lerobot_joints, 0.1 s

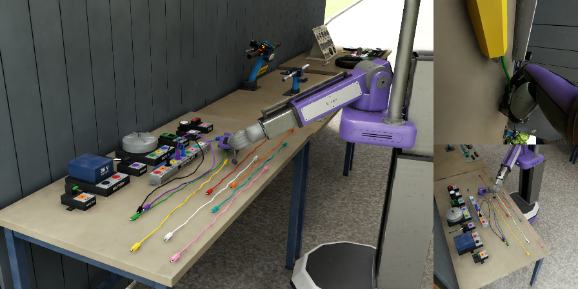R joints -27 65 115 -69 -75 48, 618 72 2, -12 -80 -59, 98 -21 7, 0, tips 16 36 103, 19 61 104, 7 33 78, -8 29 71, -16 30 62. Torso joints 693. Base. Camera 110 1986 805, 27 -89 -37, -96 -29 1
{"j1.pos": -27.0, "j2.pos": 65.3, "j3.pos": 114.7, "j4.pos": -68.7, "j5.pos": -74.9, "j6.pos": 47.7, "grip.pos": 0, "thumb_x.pos": 16.0, "thumb_y.pos": 36.0, "thumb_z.pos": 102.8, "index_x.pos": 18.5, "index_y.pos": 60.8, "index_z.pos": 104.0, "middle_x.pos": 6.5, "middle_y.pos": 32.8, "middle_z.pos": 78.5, "ring_x.pos": -8.1, "ring_y.pos": 29.0, "ring_z.pos": 71.4, "little_x.pos": -16.4, "little_y.pos": 29.8, "little_z.pos": 62.0, "t1.pos": 693.2, "forward.pos": 0.0, "left.pos": 0.0, "turn_left.pos": 0.0}

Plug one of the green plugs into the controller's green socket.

{"j1.pos": -27.0, "j2.pos": 66.0, "j3.pos": 111.5, "j4.pos": -68.5, "j5.pos": -75.3, "j6.pos": 46.9, "grip.pos": 0, "thumb_x.pos": 17.9, "thumb_y.pos": 41.1, "thumb_z.pos": 100.6, "index_x.pos": 19.5, "index_y.pos": 53.3, "index_z.pos": 100.8, "middle_x.pos": 6.6, "middle_y.pos": 31.7, "middle_z.pos": 74.5, "ring_x.pos": -8.1, "ring_y.pos": 28.0, "ring_z.pos": 67.4, "little_x.pos": -15.9, "little_y.pos": 30.1, "little_z.pos": 59.6, "t1.pos": 693.1, "forward.pos": -0.1, "left.pos": 0.0, "turn_left.pos": 0.0}
